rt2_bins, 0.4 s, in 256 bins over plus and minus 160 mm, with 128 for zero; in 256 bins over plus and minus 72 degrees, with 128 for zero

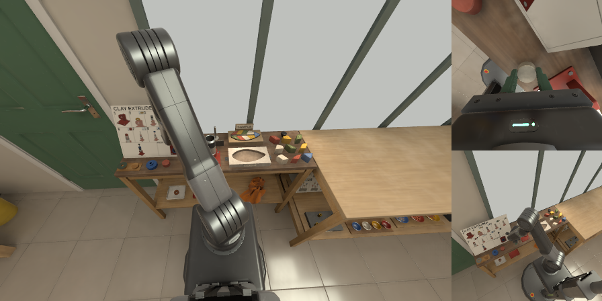R 433 163 37, 1 0 -100, 83 -55 1, 39. Base. Camera -90 -2 717, 65 -3 -76, -4 -100 0

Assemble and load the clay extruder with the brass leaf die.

0 130 120 195 128 128 128 177 128 128 128
